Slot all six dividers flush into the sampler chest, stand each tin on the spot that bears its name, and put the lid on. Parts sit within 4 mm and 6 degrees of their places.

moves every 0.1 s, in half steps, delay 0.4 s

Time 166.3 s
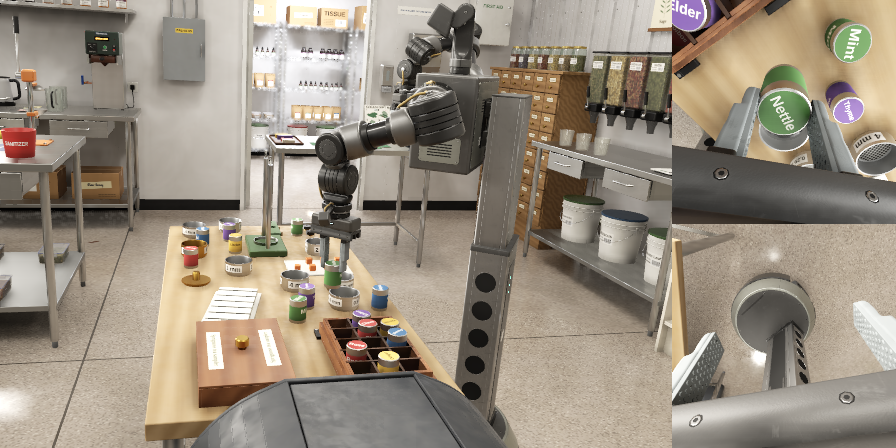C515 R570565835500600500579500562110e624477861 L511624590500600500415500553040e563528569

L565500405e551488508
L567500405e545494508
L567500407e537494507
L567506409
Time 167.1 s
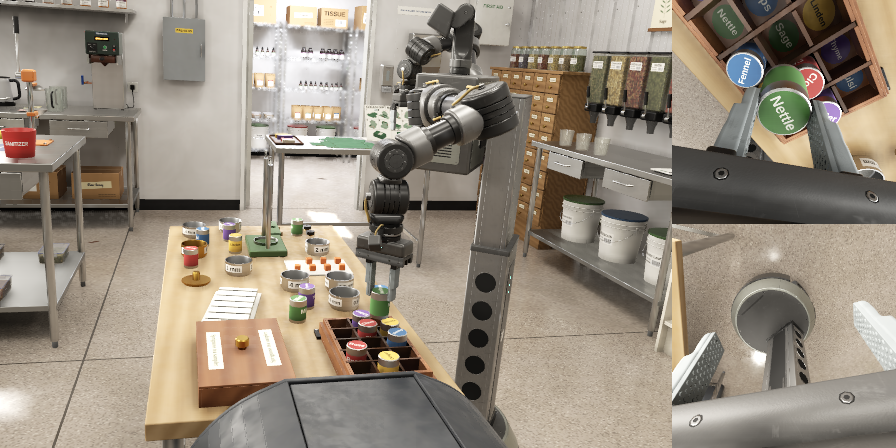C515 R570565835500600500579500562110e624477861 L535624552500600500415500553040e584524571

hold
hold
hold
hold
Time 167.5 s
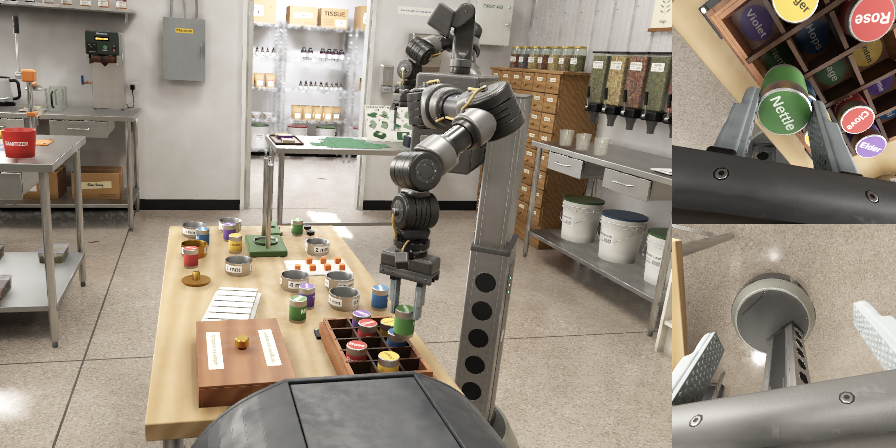C515 R570565835500600500579500562110e624477861 L546627538500600500415500553040e586525572

L500510500
L498524502
L498540502
L498548500
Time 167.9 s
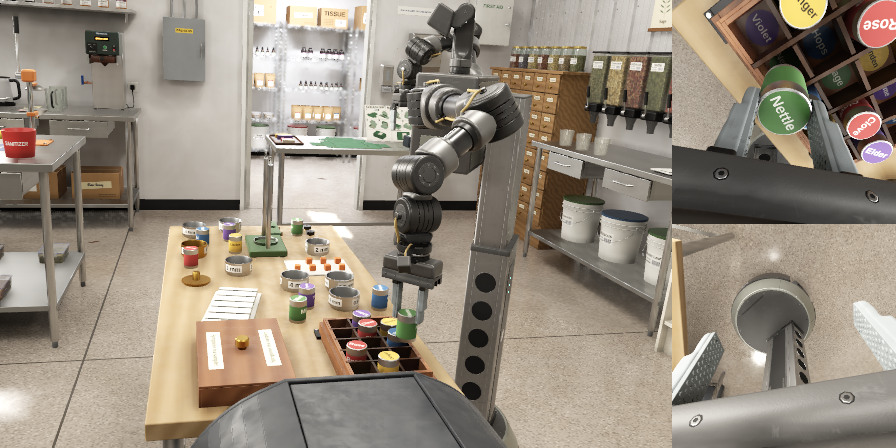C515 R570565835500600500579500562110e624477861 L546628538500600500415500553040e585525572

L500552500e492540501
L500548500
L500540500
L500530500
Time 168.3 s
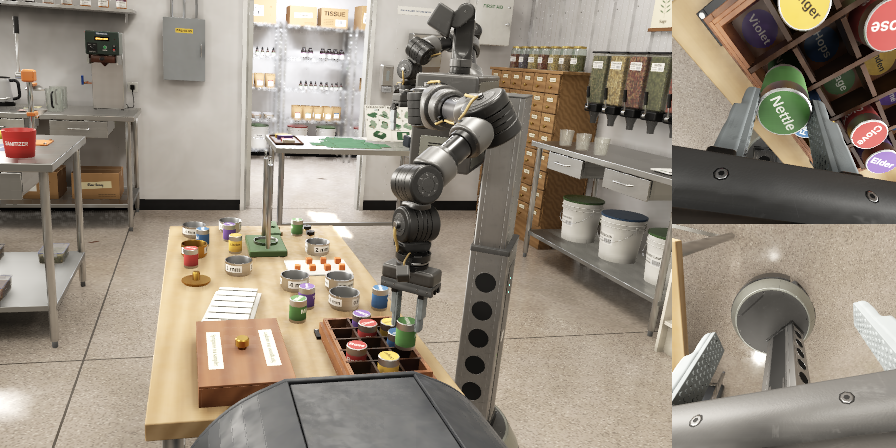C515 R570565835500600500579500562110e624477861 L546634538500600500415500553040e584528571

L500516500
hold
hold
L500500502500500500516
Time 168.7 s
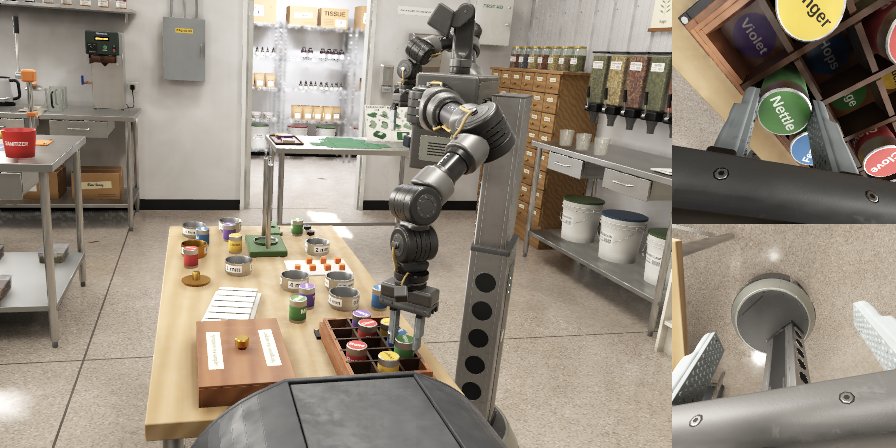C515 R570565835500600500579500562110e624477861 L546644538500600500415500553040e582535571

hold
L500500500
hold
hold
hold
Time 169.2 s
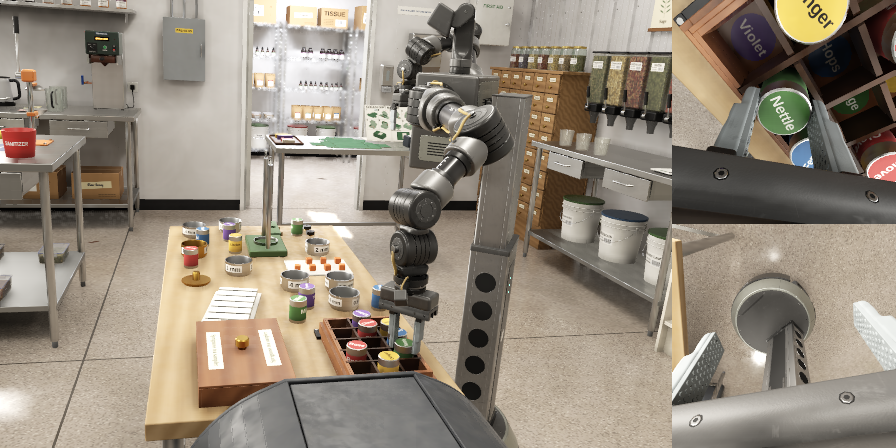C515 R570565835500600500579500562110e624477861 L546645538500600500415500553041e582537571

L500496500500500500504
L500476500
L499454506
L488442530
L473442560
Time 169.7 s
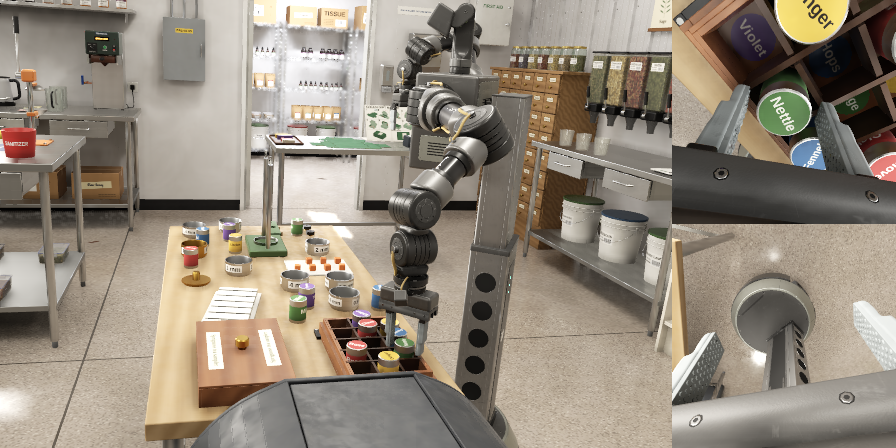C515 R570565835500600500579500562110e624477861 L546645538500600500415500553060e582537571

L460458586e521478503
L456478598e508498503
L451492605e496508499
L451500605
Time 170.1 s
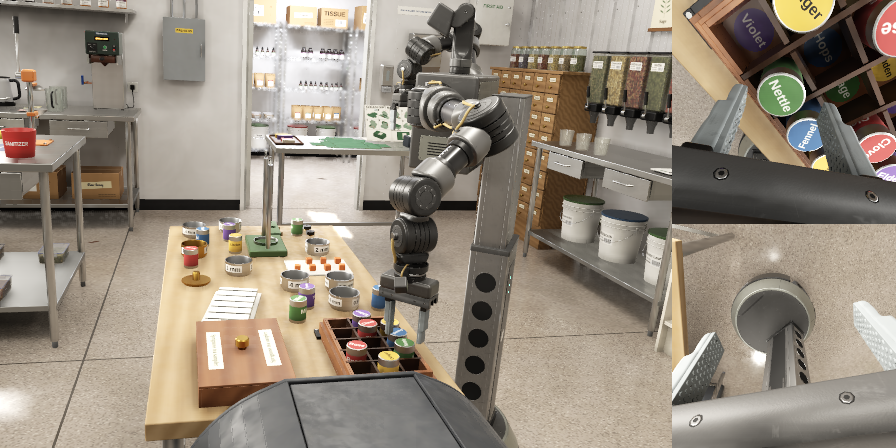C515 R570565835500600500579500562110e624477861 L544636542500600500415500553060e585529571

L452500605
L455500608
L455500608
L455500608e436516490
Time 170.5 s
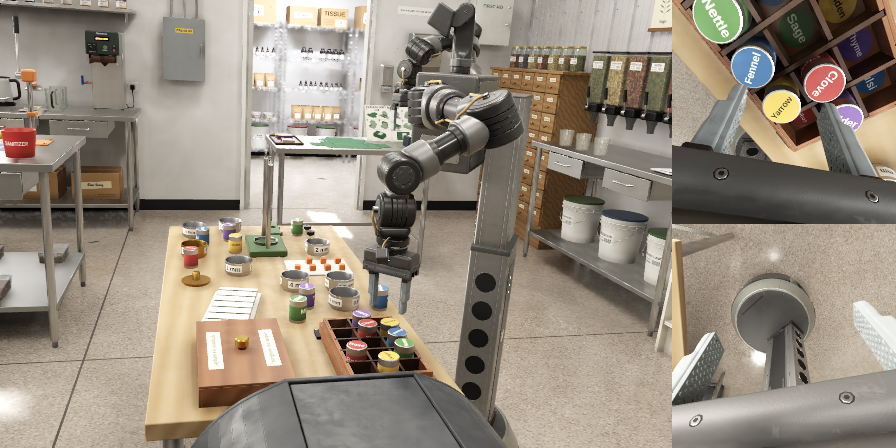C515 R570565836500600500579500562110e624477861 L536631559500600499415501553060e586529571

L457500606e425518493
L457500608e411516495
L459500606e395508499
L459500608e378510511
